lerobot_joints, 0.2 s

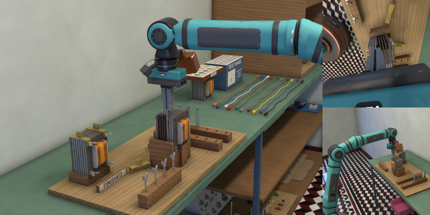R joints -16 13 77 -2 90 97, 769 193 224, 1 -4 -100, 99 15 0, 3. Base. Camera -61 1214 653, 61 -73 -31, -77 -64 -3
{"j1.pos": -16.0, "j2.pos": 13.5, "j3.pos": 76.6, "j4.pos": -2.3, "j5.pos": 90.0, "j6.pos": 97.3, "grip.pos": 3, "forward.pos": 0.0, "left.pos": 0.0, "turn_left.pos": 0.0}

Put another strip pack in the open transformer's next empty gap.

{"j1.pos": -15.3, "j2.pos": 13.2, "j3.pos": 78.8, "j4.pos": -0.8, "j5.pos": 87.7, "j6.pos": 96.7, "grip.pos": 0, "forward.pos": 0.0, "left.pos": -0.1, "turn_left.pos": 0.0}
